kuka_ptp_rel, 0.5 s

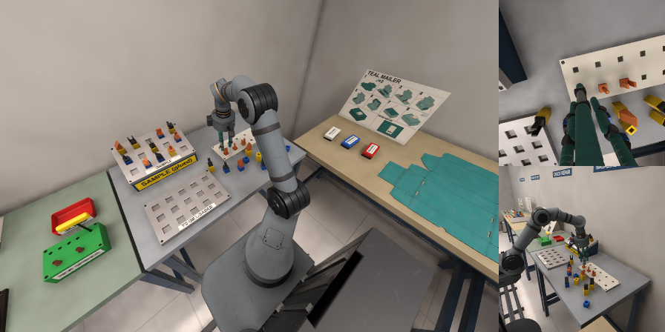R joints 64 -57 32 80 -18 70 -57, 579 -194 76, 14 0 -99, 50 -86 7, 37. Torso joints 702. Base. Camera 0 119 653, 51 -42 -75, -64 -77 0

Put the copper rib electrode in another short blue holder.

PTP_REL {A1 0.62, A2 -0.92, A3 2.03, A4 1.41, A5 1.36, A6 -4.19, A7 1.61}
